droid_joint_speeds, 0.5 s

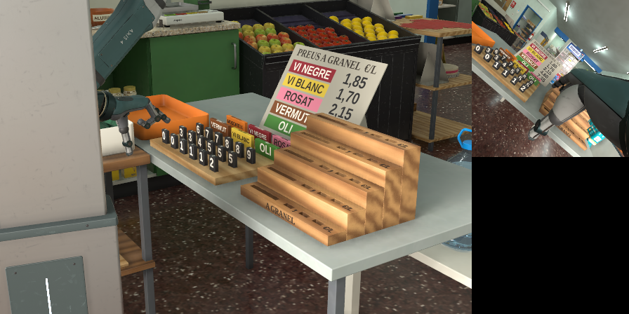R joints 67 96 133 -115 2, 185 -256 958, 20 -43 -88, 31 -83 47, 72, tips 15 -12 123, 16 105 124, 6 44 74. Torso joints 936. Base. Camera -1258 -11 1398, 90 -28 -33, -31 -95 -1

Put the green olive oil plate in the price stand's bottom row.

[0.00, 0.00, 0.00, 0.00, 0.00, 0.25, 0.000, 0.000, 0.000, 0.000, 0.000, 0.000, 0.000, 0.000, 0.000, 0.000, 0.117, -0.005, -0.178]
